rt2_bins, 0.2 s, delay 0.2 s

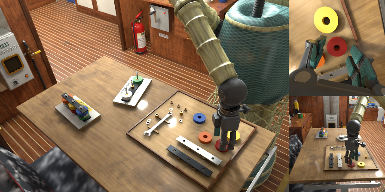R 572 255 905, 0 0 -100, 57 82 0, 59. Camera 1128 587 1653, -43 -63 -64, -78 62 -9

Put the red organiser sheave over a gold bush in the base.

0 128 128 120 128 128 128 120
